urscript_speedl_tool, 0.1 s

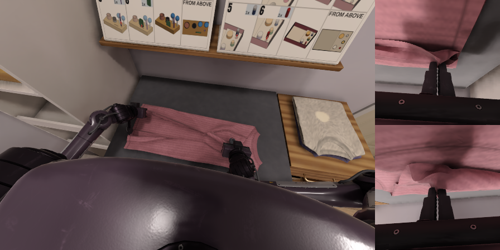R 220 612 234, 16 64 75, -98 0 20, 3. L -250 620 425, 13 77 63, -98 0 20, 2. Base. Head 11 62. Camera 660, 0 88 47, 100 0 0

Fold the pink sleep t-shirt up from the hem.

speedl(in_tool([0.010, 0.004, 0.010, 0.00, 0.00, 0.00]), a=5) # right
rq_move(255) # right
speedl(in_tool([0.005, 0.005, 0.005, 0.00, 0.00, 0.00]), a=5) # left
rq_move(253) # left
set_base([0.000, 0.000, 0.00])
set_head([0.00, 0.00])
